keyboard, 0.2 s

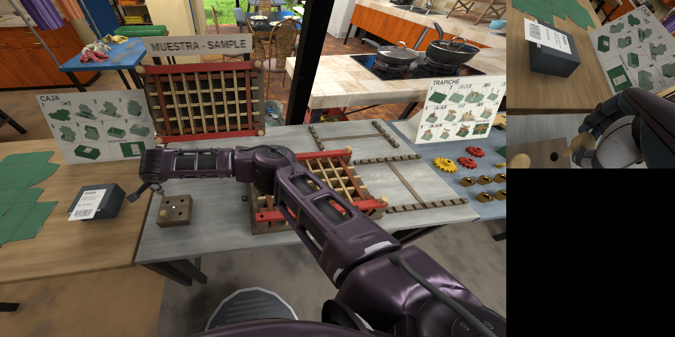R -303 476 313, 0 100 0, -80 0 60, 15, tips 13 25 105, 20 52 106, 5 52 105, -8 34 50, -18 33 45. Base. Camera 601, 0 76 64, 100 0 0

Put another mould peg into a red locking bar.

> d12 r38 w6 x15 ring 0 0 -1 little 0 0 -1
